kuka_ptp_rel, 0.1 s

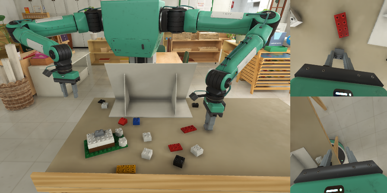R joints 81 53 -99 124 -104 80 70, 451 -218 848, -1 0 -100, 4 -100 0, 46. L joints 86 79 -117 115 75 -62 -39, 429 449 768, 0 -1 -100, -98 -21 0, 30. Torso joints 610. Base. Camera 1081 337 1211, -86 -23 -45, -25 97 -1

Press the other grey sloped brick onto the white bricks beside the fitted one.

R: PTP_REL {A1 0.00, A2 -0.03, A3 0.00, A4 -0.06, A5 0.02, A6 0.00, A7 -0.03}
L: PTP_REL {A1 0.04, A2 -1.70, A3 0.89, A4 0.31, A5 0.28, A6 -0.88, A7 5.40}
L: GRIP(17.4)
